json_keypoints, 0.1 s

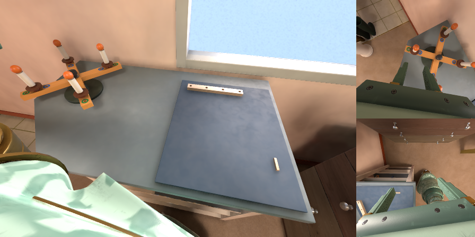R 389 -362 257, 0 0 -100, -84 -54 0, 110. L 238 648 267, 15 35 -92, 93 -38 1, 40. Base. Head 30 52. Camera 171 38 433, 53 31 -79, 50 -87 0
{"right": {"points": [389.5, -362.5, 377.4, 444.1, -326.8, 257.5, 334.8, -397.2, 257.3]}, "left": {"points": [219.4, 606.3, 378.3, 265.4, 637.0, 267.6, 210.1, 659.7, 267.1]}, "base": [0.0, 0.0, 0.000], "head": [0.524, 0.906]}

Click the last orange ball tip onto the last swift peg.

{"done": true}
